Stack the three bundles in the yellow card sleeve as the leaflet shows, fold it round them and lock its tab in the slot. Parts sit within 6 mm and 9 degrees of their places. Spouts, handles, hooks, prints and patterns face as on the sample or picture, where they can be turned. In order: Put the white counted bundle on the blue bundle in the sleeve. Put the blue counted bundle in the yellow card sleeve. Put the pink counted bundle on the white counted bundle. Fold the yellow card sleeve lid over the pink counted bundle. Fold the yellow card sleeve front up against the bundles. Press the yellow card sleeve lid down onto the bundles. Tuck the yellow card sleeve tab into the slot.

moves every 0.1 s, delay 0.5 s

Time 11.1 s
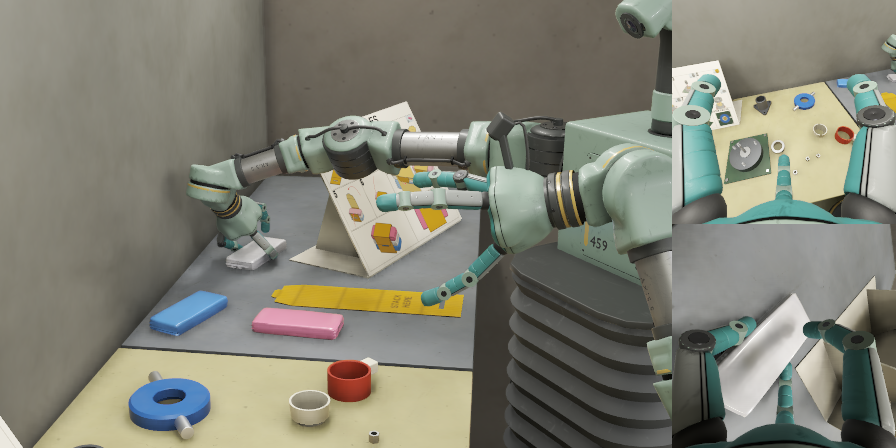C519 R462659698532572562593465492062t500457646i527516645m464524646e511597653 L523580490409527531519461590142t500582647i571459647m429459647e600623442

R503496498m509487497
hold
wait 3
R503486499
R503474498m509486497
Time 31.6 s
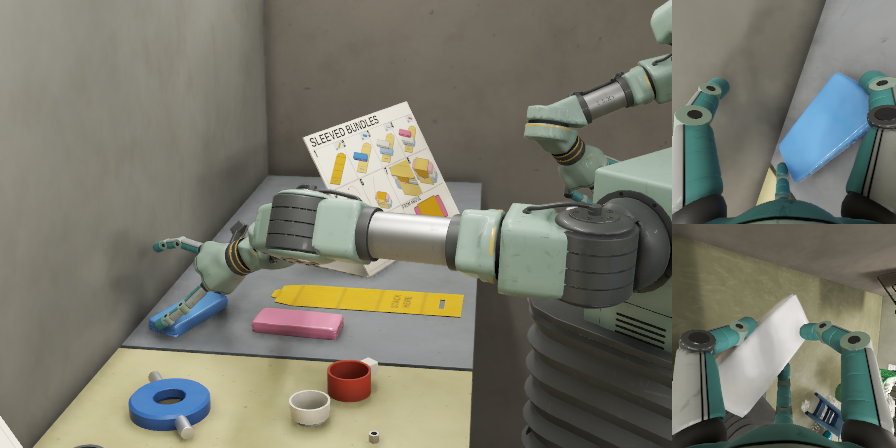C519 R635632677563572530570465438061t500457646i525514644m462522646e665564652 L433651624425548545566544561142t500590641i564463648m422452640e492595533

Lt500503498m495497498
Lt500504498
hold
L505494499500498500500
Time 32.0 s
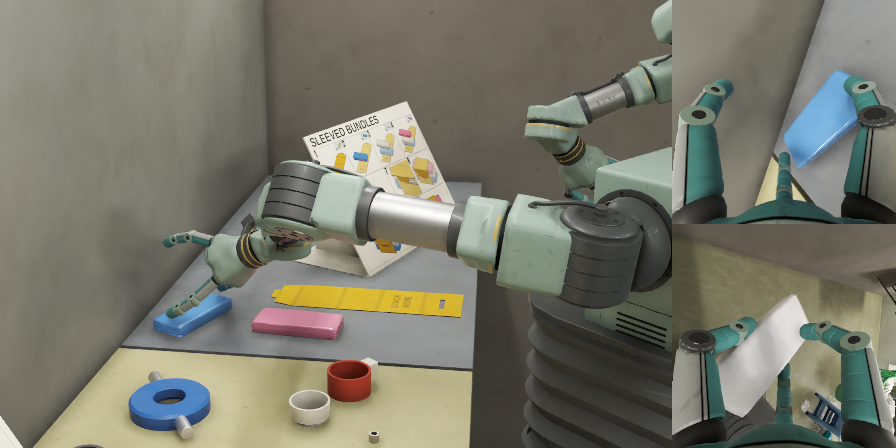C519 R635632677562572530570465438061t500457646i525514644m462522646e665564652 L437647621425548545566544561135t500579647i561465650m433463647e492585532

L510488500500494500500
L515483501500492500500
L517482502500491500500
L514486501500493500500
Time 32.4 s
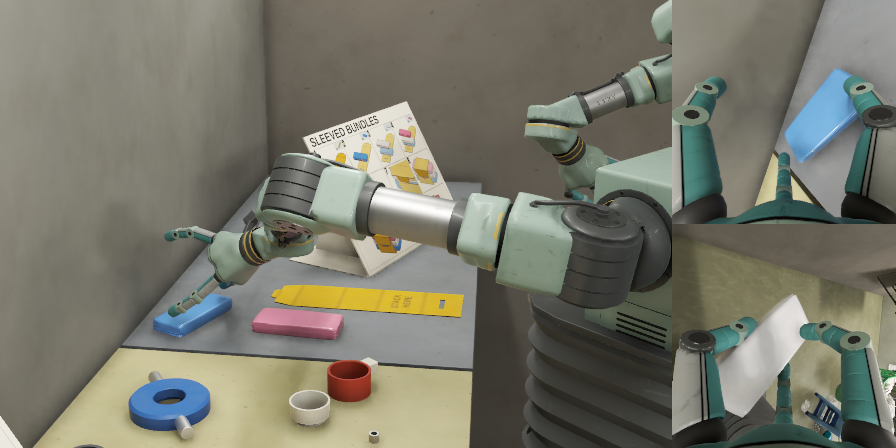C519 R635632677562572530570465438061t500457646i525514644m462522646e665564652 L439646620425548545566544561140t500579647i566462647m432461647e492583531

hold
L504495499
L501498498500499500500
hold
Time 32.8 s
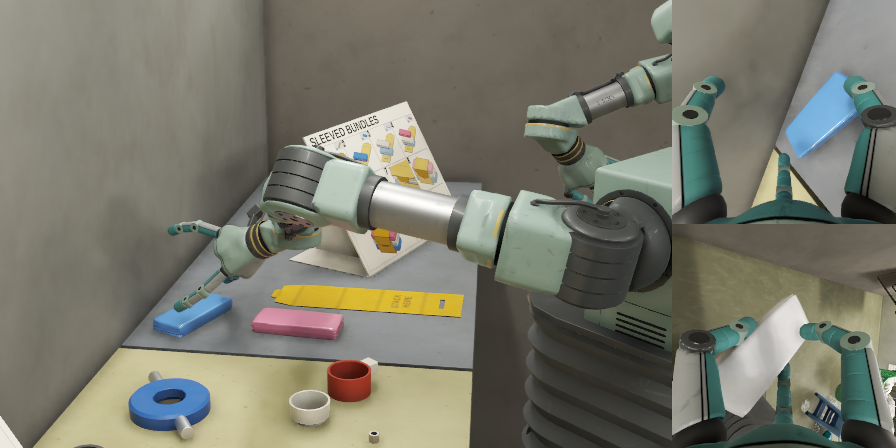C519 R635632677563572531570465438061t500457646i525514644m462522646e665564652 L441643620423548541562544565141t500579647i568461647m431461647e493581533

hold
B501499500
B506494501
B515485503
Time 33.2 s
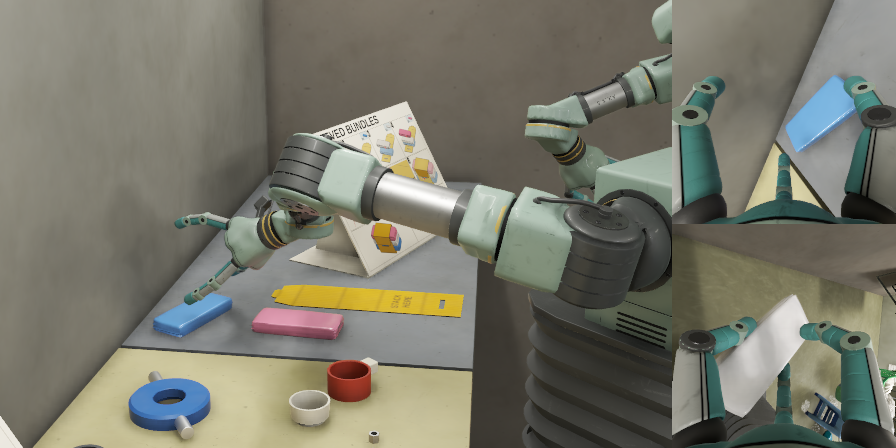C519 R636632677562572530570465438061t500457646i525514644m462522646e665564652 L444640621421548537559544568141t500579647i568461647m431461647e494578536

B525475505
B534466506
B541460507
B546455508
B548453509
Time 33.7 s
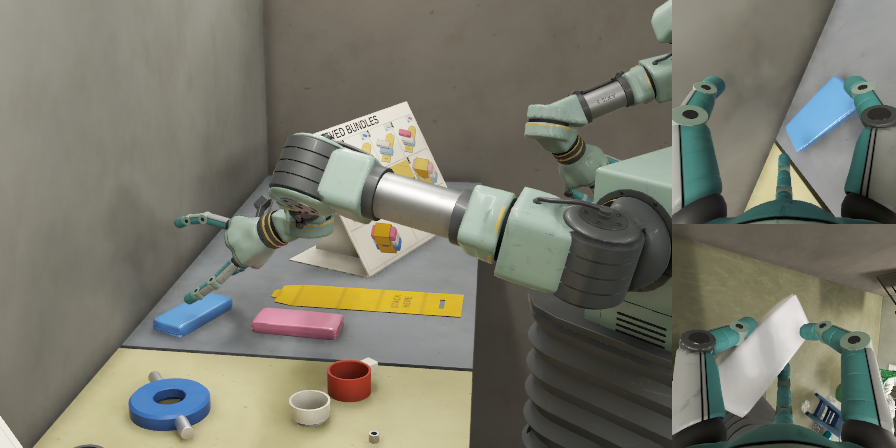C519 R635631678562572531570465438061t500457646i525514644m462522646e665564653 L444640621421548537559544568141t500579647i568461647m431461647e495578537

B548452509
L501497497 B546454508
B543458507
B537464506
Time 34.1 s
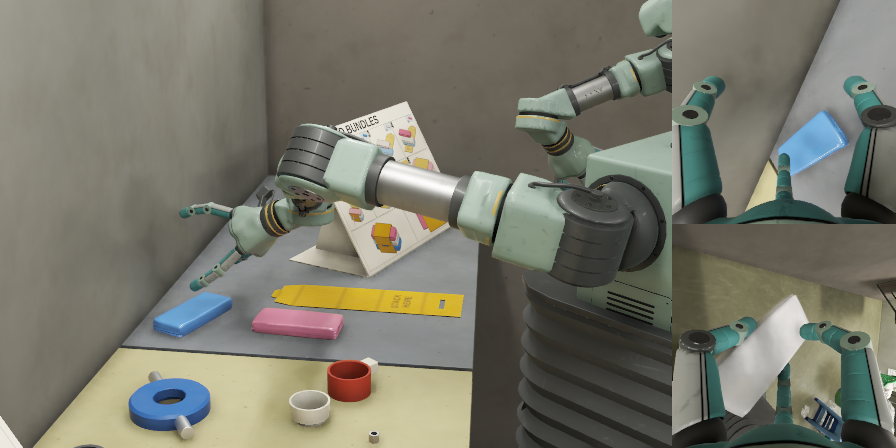C519 R634632699562572532571465439061t500457646i525514644m462522646e664564671 L444641639420549536557544569141t500579647i568461647m431461647e496578553

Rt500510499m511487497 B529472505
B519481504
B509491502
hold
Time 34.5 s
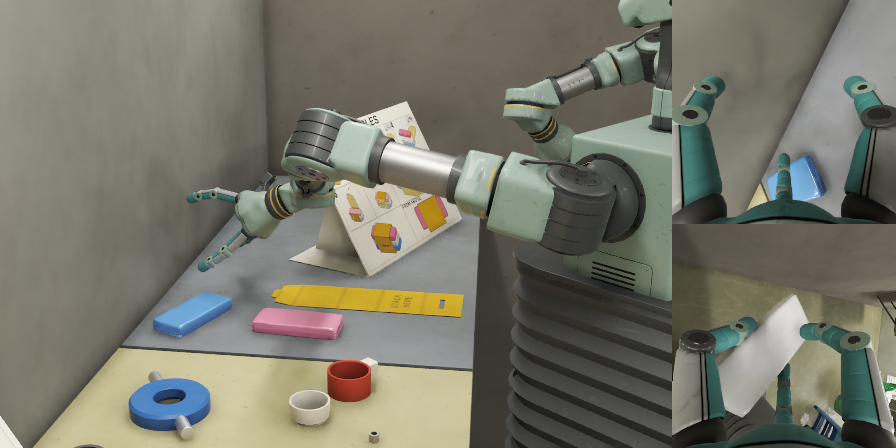C519 R633632726561572533573465441061t500457646i525514644m462522646e663564698 L444640661419549533556544570141t500579647i568461647m431461647e498578576

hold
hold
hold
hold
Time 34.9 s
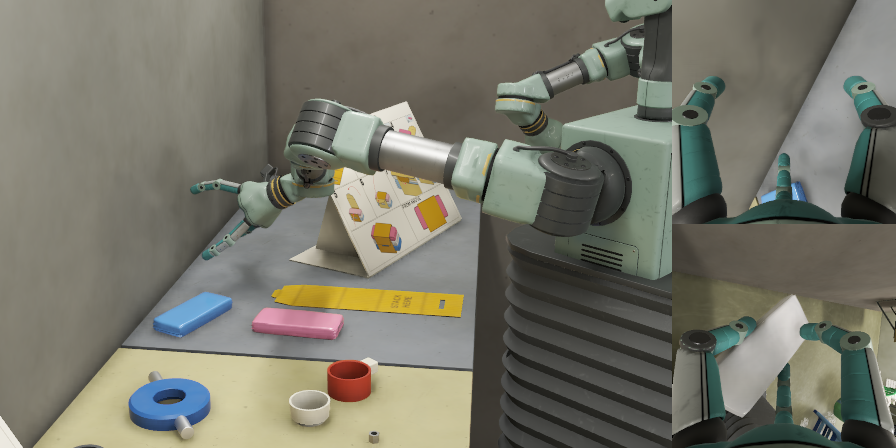C519 R631632741561572534574465442061t500456647i525514644m462522646e662564716 L443641674419549532555544571141t500579647i568461647m431461647e498577591

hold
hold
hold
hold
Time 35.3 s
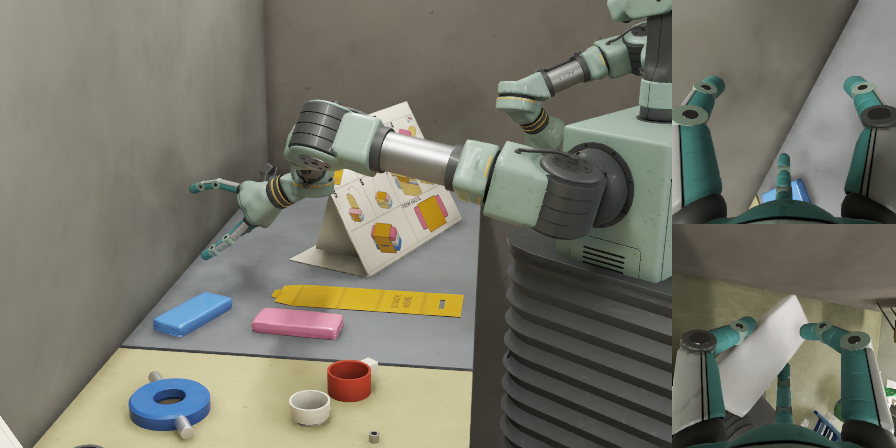C519 R631631739561572534574465442061t500456647i525514644m462522646e662564717 L443640672419548533555544571141t500579647i568461647m431461647e498577591

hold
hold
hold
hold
